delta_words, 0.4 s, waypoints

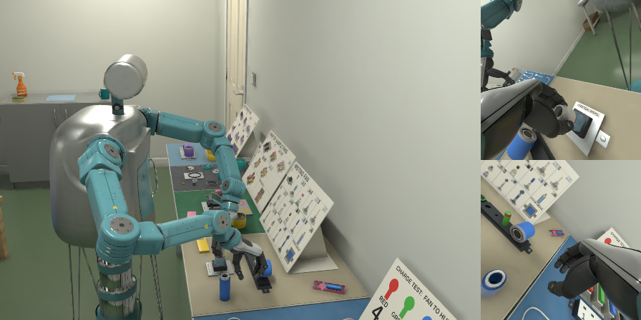R 39 787 1193, 0 100 0, 96 0 26, 28, tips 16 25 124, 24 68 125, 6 68 125. L -54 842 1425, -1 100 -1, 24 1 97, 25, tips 16 -27 124, 24 -67 125, 7 -67 125. Base. Camera 920, 1 34 94, 100 -2 0

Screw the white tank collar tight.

R right 0 open 1t500499500i500500500m500500500 L away 1 tipaway 1 cw 13 close 15t501473490i498515496m499511496 B500500500
